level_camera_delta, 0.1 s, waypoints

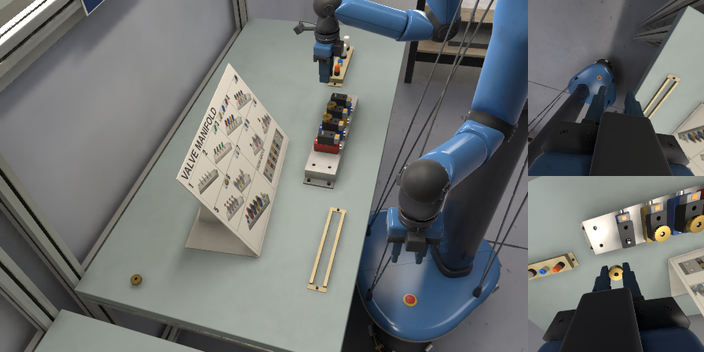R 113 813 1143, 0 100 0, -38 0 -92, 24. L 217 813 513, 0 100 0, -99 0 13, 36. Base. Camera 953, -6 73 68, 100 9 0

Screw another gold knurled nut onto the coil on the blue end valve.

R518503467499471499476 L500501500 B500500500
